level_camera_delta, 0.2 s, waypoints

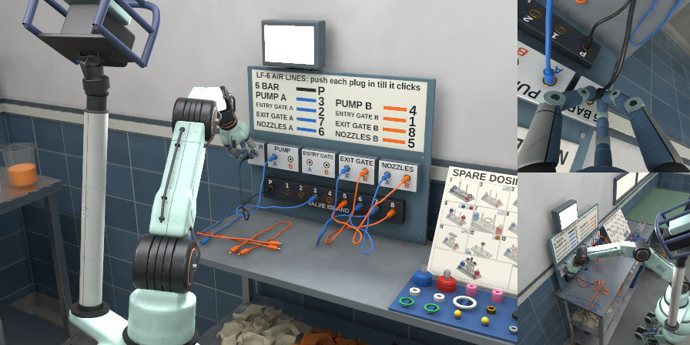R -65 595 1935, 29 83 48, -86 1 51, 5, tips 0 -21 145, 3 3 146, -6 1 147. Base. Camera 1677, -1 32 95, 100 3 0

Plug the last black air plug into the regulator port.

R500500500500500500520t500522489i471483474m533484472 B500500500
